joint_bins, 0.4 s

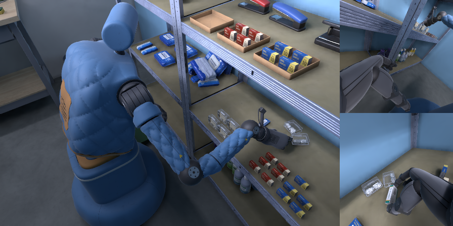R joints 36 53 -6 98 25 -56 101, 718 -506 535, 59 33 -73, 40 -91 -9, 33, tips 16 8 123, 26 72 125, 6 44 68, -13 41 61. L joints -2 28 -17 113 78 -47 -8, 348 82 379, -40 -75 -53, -91 40 11, 96, tips 17 13 122, 29 -106 123, 6 -107 125, -18 -107 121. Torso joints 10. Camera 38 -945 1421, 27 68 -69, 87 -47 -12

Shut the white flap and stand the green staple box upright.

122 125 130 124 125 137 129 49 128 128 128 128 128 128 128 128 128 128 128 128 128 128 128 128 128 128 128 255 128 128 128 128 128 128 128 128 128 128 128 128 128
